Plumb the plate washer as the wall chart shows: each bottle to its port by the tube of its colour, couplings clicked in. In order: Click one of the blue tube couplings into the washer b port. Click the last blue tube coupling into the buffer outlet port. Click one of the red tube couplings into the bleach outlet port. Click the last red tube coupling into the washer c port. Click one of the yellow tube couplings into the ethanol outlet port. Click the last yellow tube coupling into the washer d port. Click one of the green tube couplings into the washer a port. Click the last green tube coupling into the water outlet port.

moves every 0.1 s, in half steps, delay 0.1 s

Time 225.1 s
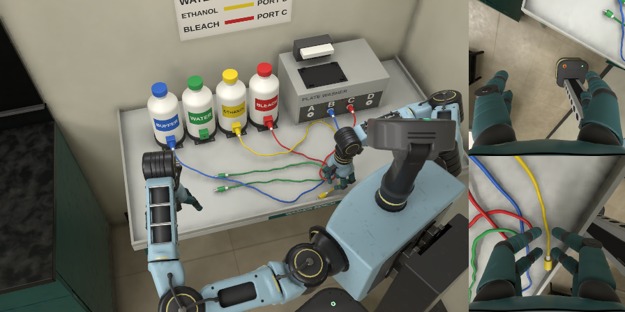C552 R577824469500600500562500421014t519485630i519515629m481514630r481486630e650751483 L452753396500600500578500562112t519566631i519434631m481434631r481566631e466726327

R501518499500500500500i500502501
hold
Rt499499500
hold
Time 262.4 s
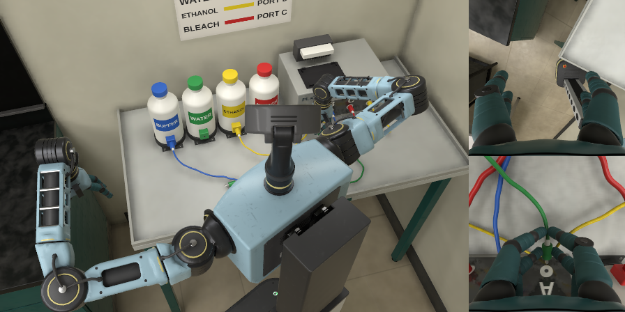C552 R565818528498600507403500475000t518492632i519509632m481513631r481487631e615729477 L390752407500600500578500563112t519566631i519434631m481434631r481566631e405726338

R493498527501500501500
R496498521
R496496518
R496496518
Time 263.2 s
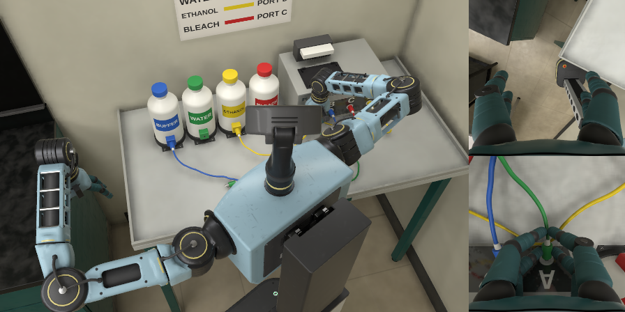C552 R564818535498600507403500475000t518493632i519509632m481513631r481487631e613732480 L391752407500600500578500563112t519566631i519434631m481434631r481566631e404726338

R493498524
hold
hold
hold
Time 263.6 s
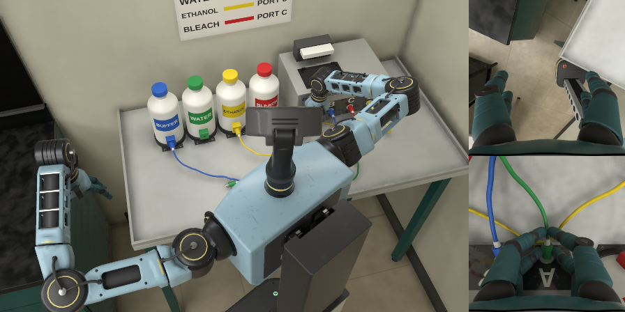C552 R563818536498600507403500475000t518493632i519509632m481513631r481487631e612733481 L391752406500600500578500563112t519566631i519434631m481434631r481566631e404726338

R496498513
hold
hold
R499498501
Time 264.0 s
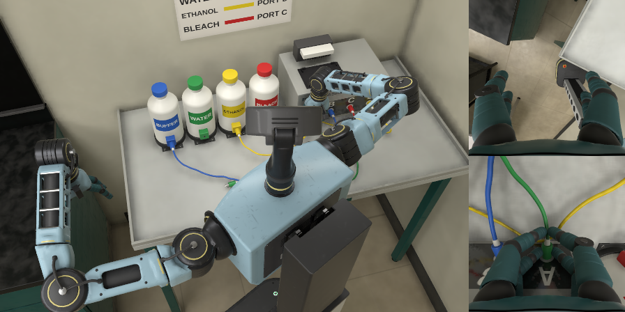C552 R563818536498600507403500475000t518493632i519509632m481513631r481487631e612733481 L391752406500600500578500563112t519566631i519434631m481434631r481566631e404726338

R500500492
R501500490
hold
R500498492
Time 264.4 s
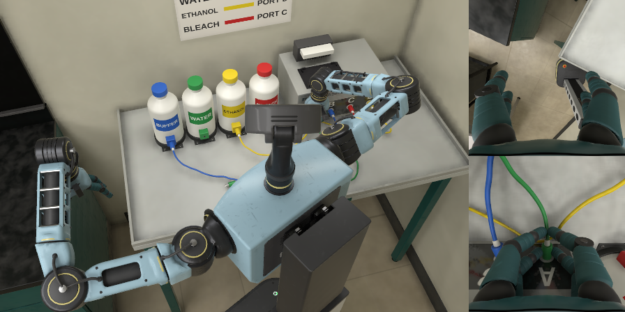C552 R563818536498600508403500475000t518493632i519509632m481513631r481487631e613732481 L390752407500600500578500563112t519566631i519434631m481434631r481566631e404726338

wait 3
R500498494t500530478i500458465m500459469r500541469
R499498496t500514490i500477484m500476486r500524486
Rt500492498i500504497m500500498r500500498
Rt500485499i500515499m500510500r500490500
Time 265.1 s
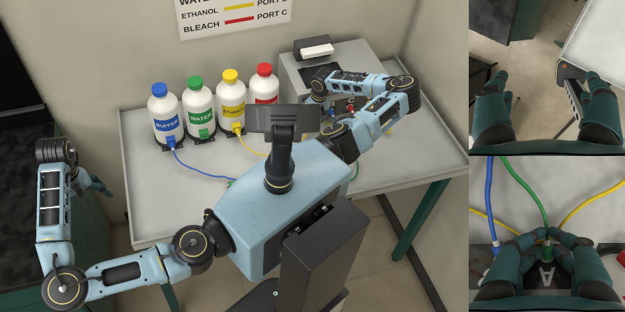C552 R563818536498600508403500475001t518492631i519509632m481513631r481486631e613732480 L390752407500600500578500563112t519566631i519434631m481434631r481566631e405726337

R503488489t500483500i500517500m500512500r500489500
R504476479t500487501i500514501m500511501r500490500
R501458462500496500500t500496501i500506501m500505501r500495501e521482476
R490442445500488500500i500501500m500501500r500499500
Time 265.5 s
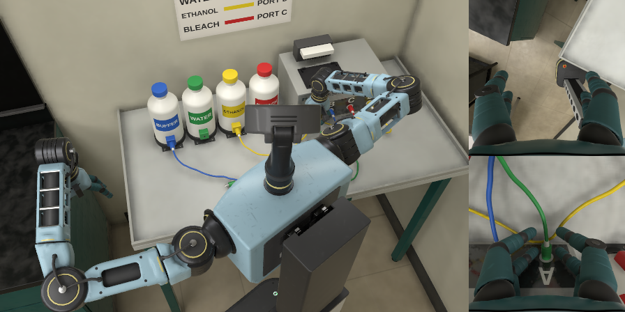C552 R564816534498600508403500475033t518475631i519524631m481524631r481475631e614730478 L390752407500600500578500563112t519566631i519434631m481434631r481566631e405726337

R470432431499478499500t500502500m500499500r500501500
R447430423499466499500i500499500r500502500
R417440416496454499500t500501500
R392454413496442499500
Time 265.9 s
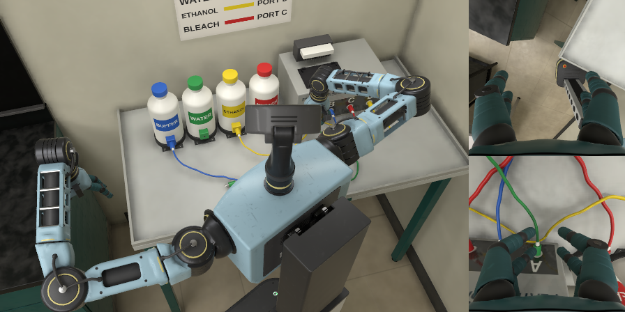C552 R560807525497600508406500465032t518476631i519524631m481524631r481475631e617727474 L391752407500600500578500563112t519566631i519434631m481434631r481566631e404726338

R372472407496434499500
R361486405496430499500
R357496400496428499500
R355498399497428497500
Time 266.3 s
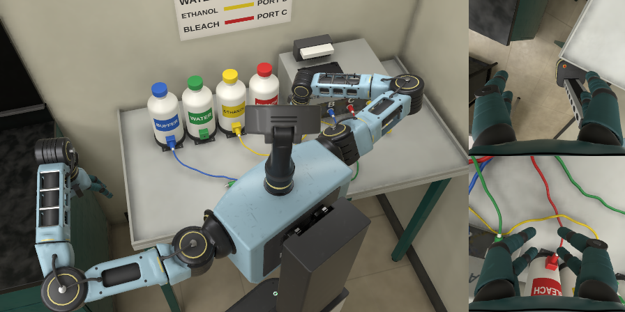C552 R540801511496600505423501436031t518476631i519524631m481524631r481477631e612731481 L390752407500600500578500563112t519566631i519434631m481434631r481566631e404726338

R355498399497428497500e380568584
R355498399499430499500
R355498399499428499500
R355500399499428499500
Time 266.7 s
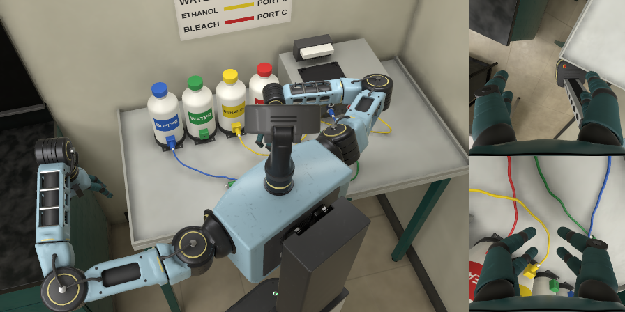C552 R516801495497600502455501411031t518476631i519524631m481524631r481477631e594743494 L390752407500600500578500563112t519566631i519434631m481434631r481566631e405726338

R357508400500428497500
R361520402500430497500
R376536412500434497500
R393550423500440500500
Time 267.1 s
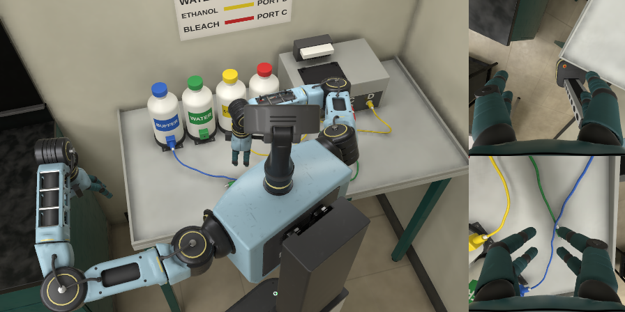C552 R490803477500600501499500400031t518476631i519524631m481524631r481477631e559753501 L390753407500600500578500563112t519566631i519434631m481434631r481566631e405726337

R420560441500450500500
R445564459500462503500
R469554478500476503500
R487540490500486503500
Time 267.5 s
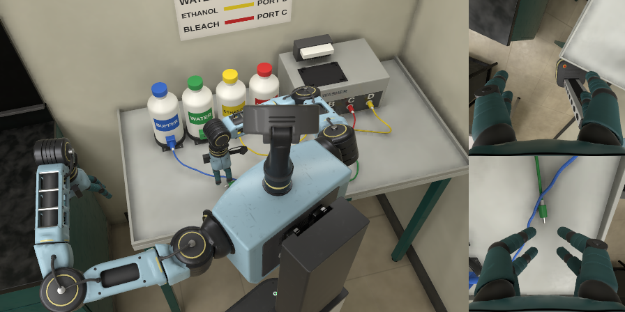C552 R476812467501600501527500404031t518476631i519524631m481524631r481477631e546758497 L390753407500600500578500563112t519566631i519434631m481434631r481566631e405726337

R497526497
hold
hold
hold
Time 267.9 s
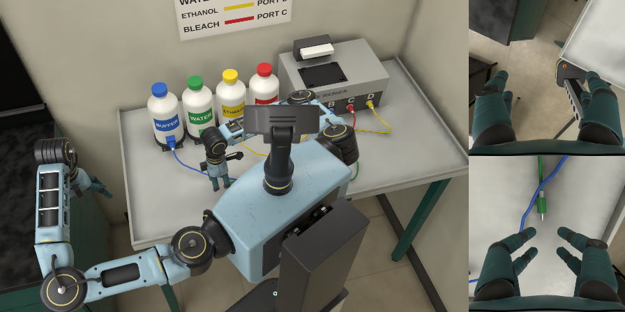C552 R475816466500600500531500405031t518476631i519524631m481524631r481477631e545759496 L390753407500600500578500563112t519566631i519434631m481434631r481566631e405726337

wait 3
R504500501
R506500503
hold
hold
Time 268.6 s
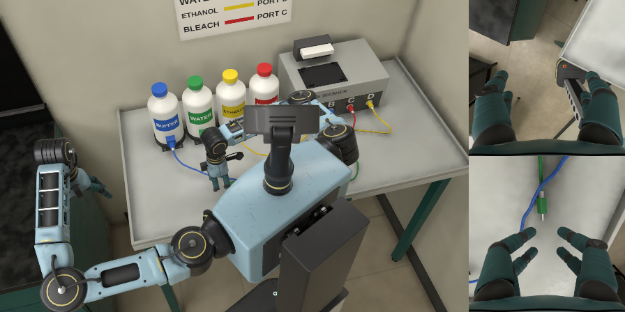C552 R475817466500600501531501405031t518476631i519524631m481524631r481477631e546759496 L390753407500600500578500563112t519566631i519434631m481434631r481566631e405726337

hold
R503512506
R503526511499500499500
R503544511
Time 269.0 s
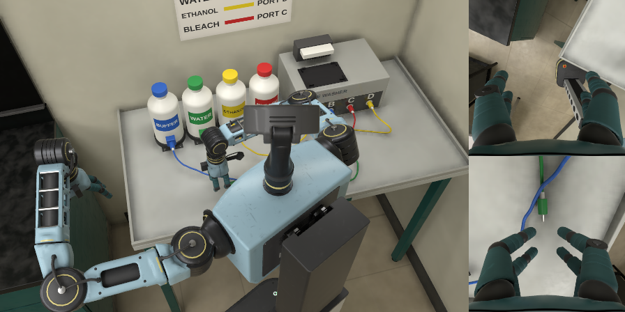C552 R475818467500600501531501405031t518476631i519524631m481524631r481477631e546759497 L390753407500600500578500563112t519566631i519434631m481434631r481566631e405726337

R504554510
R507550507
R511538508
R523524511
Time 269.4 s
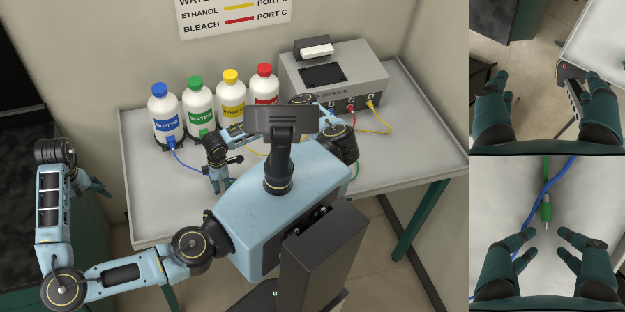C552 R476826469501600500531500405031t518476631i519524631m481524631r481477631e547762495 L390753407500600500578500563112t519566631i519434631m481434631r481566631e405726337

R534512514
R547504518
R552500518e551486514
R558500518
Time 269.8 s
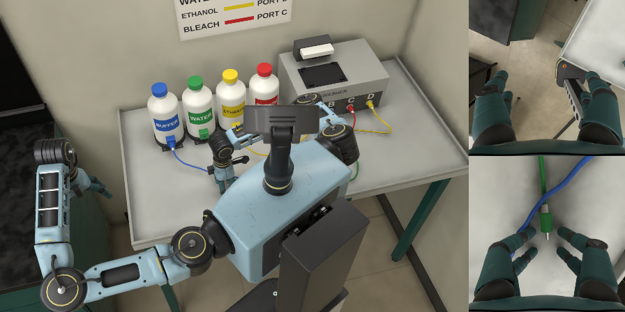C552 R481828471500600500531500405031t518476631i519524631m481524631r481477631e551762496 L390753407500600500578500563112t519566631i519434631m481434631r481566631e405726337

R557498517
R551498514
R544500510
R531500505
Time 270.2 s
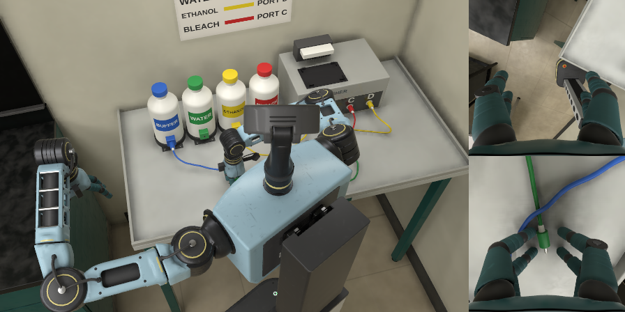C552 R490828474500600500531500405031t518476631i519524631m481524631r481477631e562760498 L390753407500600500578500563112t519566631i519434631m481434631r481566631e405726337

R520500503
hold
hold
hold
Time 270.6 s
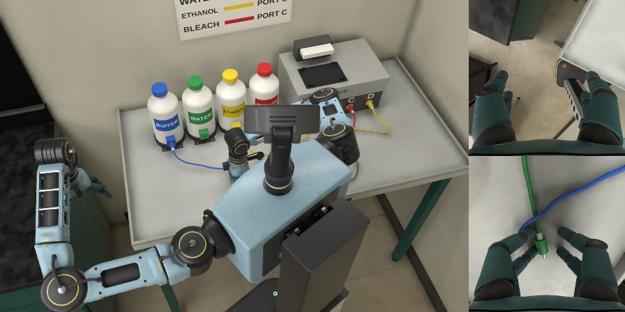C552 R492828475500600500531500405031t518476631i519524631m481524631r481477631e564759498 L390753407500600500578500563112t519566631i519434631m481434631r481566631e405726337

R503500500
R503500503500498500500t501500500
R500500508501490501500
R499500516500480503500
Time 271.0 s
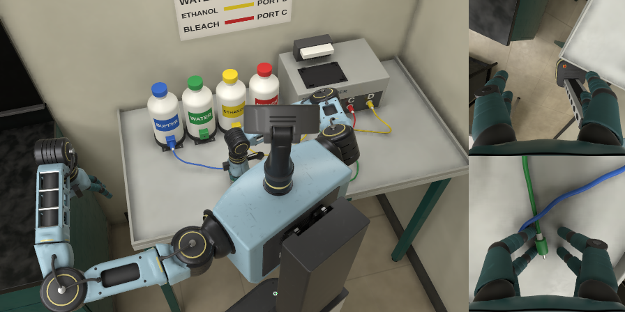C552 R492828475501600500532500405031t519476631i519524631m481524631r481477631e564759498 L390753407500600500578500563112t519566631i519434631m481434631r481566631e405726337

R502500518500476503500
R506500520500476500500
R516500518500484500500
R521500515t499499500
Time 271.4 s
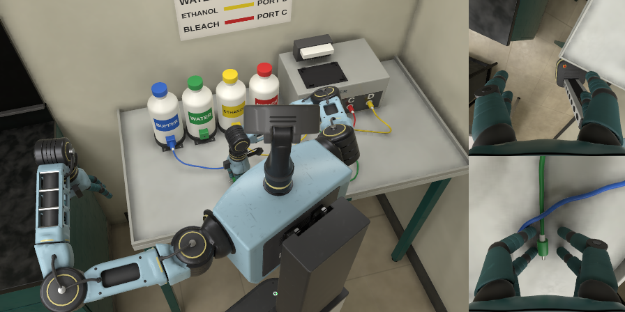C552 R492828478500600500543500410031t519477631i519524631m481524631r481477631e565758499 L390753407500600500578500563112t519566631i519434631m481434631r481566631e405726337

R521500510500496500500
R518500507
hold
R507500501
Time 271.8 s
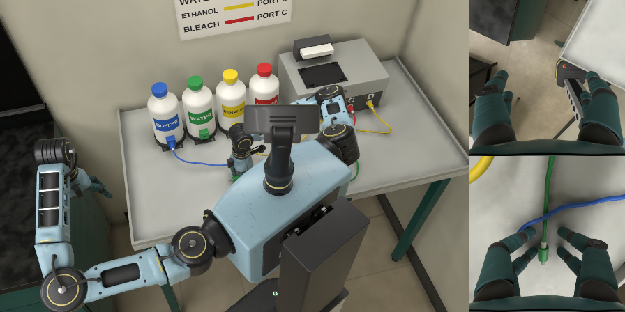C552 R495828480500600500546500411031t518476631i519524631m481524631r481477631e568757499 L390753407500600500578500563112t519566631i519434631m481434631r481566631e405726337

hold
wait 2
R503500500500508500500t500505500i500496500m500495500r500505500
R503500503500514500500
Ri500496500r500505500
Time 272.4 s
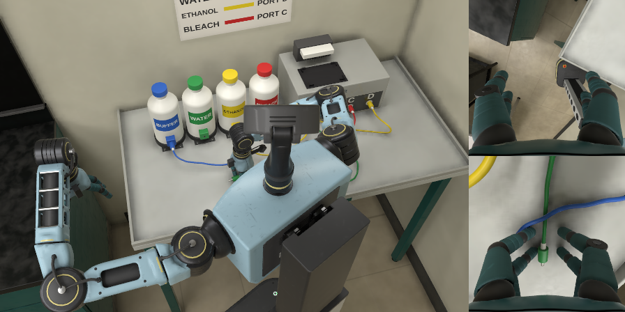C552 R496828480500600500545500411030t518477631i519523631m481523631r481477631e568757499 L390753407500600500578500563112t519566631i519434631m481434631r481566631e405726337

R500500503500508500500t500505500i500496500m500495500r500505500
Rt500505500i500496500m500495500r500505500
Ri500496500r500505500
Rt500505500i500496500m500495500r500505500
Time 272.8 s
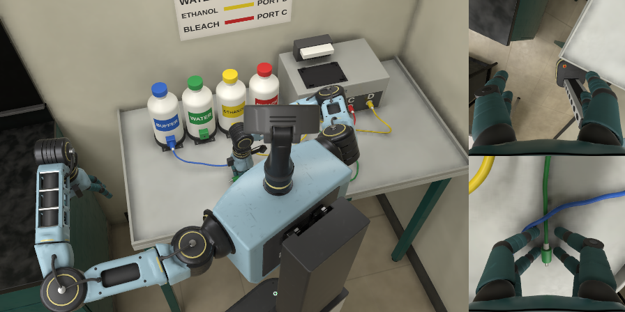C552 R495828480500600500540500408019t518483631i519518631m481517631r481483631e568757499 L390753407500600500578500563112t519566631i519434631m481434631r481566631e405726337

R503500500t500505500i500496500m500501500r500501500
Rt500505500i500496500m500501500r500499500
Rt500505500i500496500r500500499
Rt500505500i500496500
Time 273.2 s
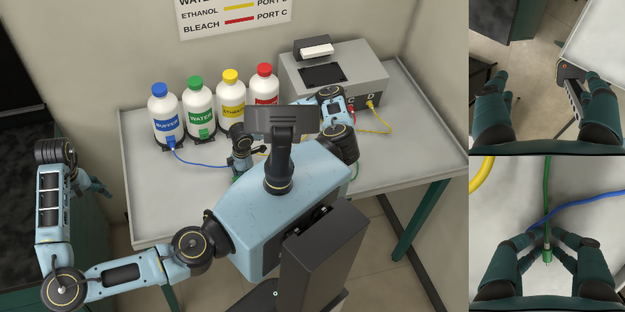C552 R495828480500600500540500408009t518489631i519514631m481517631r481484631e568757499 L390753407500600500578500563112t519566631i519434631m481434631r481566631e405726337

Rt500505500i500496500
Rt500505500i500498500m500499500
Rt500506500i500501500
Rt501507500
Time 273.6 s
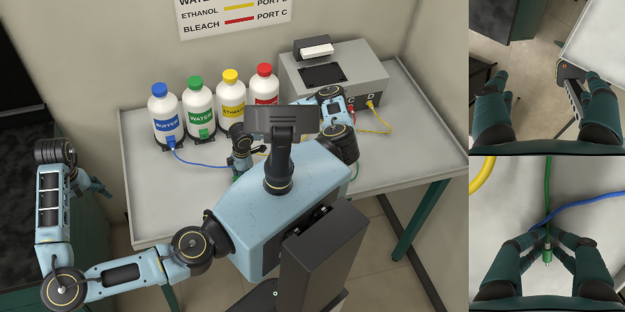C552 R495828480500600500540500408003t518492632i519512631m481517631r481484631e568757499 L390753407500600500578500563112t519566631i519434631m481434631r481566631e405726337

Rt501503498i500497499m500498499r500501500
Rt500514492i500476489m500478491r500520492
Rt500525482i500460474m500462477r500536478
Rt500533475i500453461m500455465r500544466
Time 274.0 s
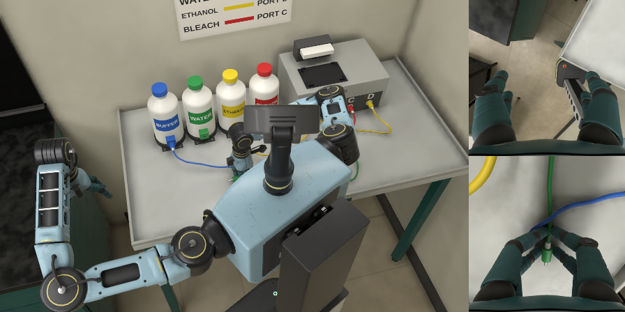C552 R495828480500600500540500408002t518495632i519513631m481515631r481485631e568757499 L390753407500600500578500563112t519566631i519434631m481434631r481566631e405726337

hold
hold
hold
R493500493499500501500
R480500486
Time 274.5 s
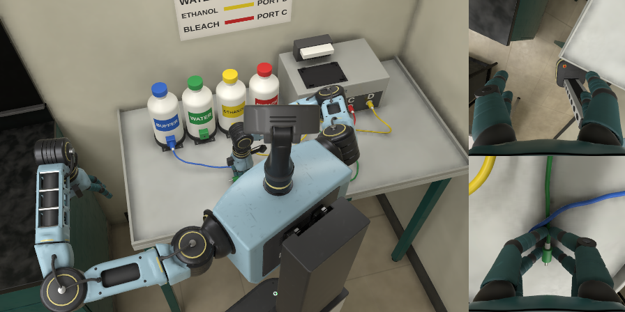C552 R495828480500600500540500408000t518495632i519511631m481514630r481487630e568757499 L390753407500600500578500563112t519566631i519434631m481434631r481566631e405726337

R457496472
R439492459
R423486450
R416480445
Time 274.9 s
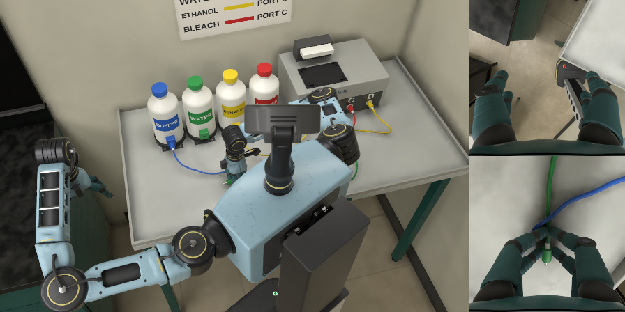C552 R488827476500600499540499408000t518495632i519511631m481514630r481487630e562759498 L390752407500600500578500563112t519566631i519434631m481434631r481566631e405726338

R411472445500508503500
R412464450500518503500
R421452461500538503500
R429438475500558503500e429488483
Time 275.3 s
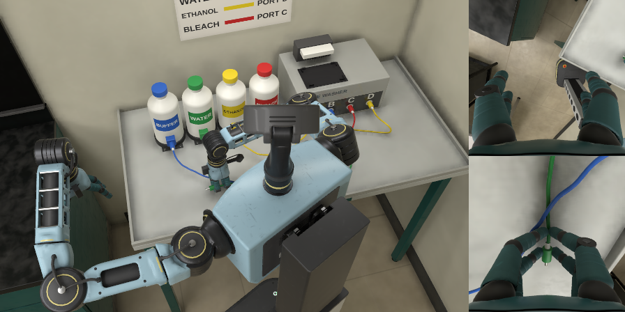C552 R474823467500600499534499406000t518495632i519511631m481514630r481487630e547761496 L390753407500600500578500563112t519566631i519434631m481434631r481566631e405726337

R446422495500578503500
R462412516500590503500
R478416543500598503500
R490430564500600503500
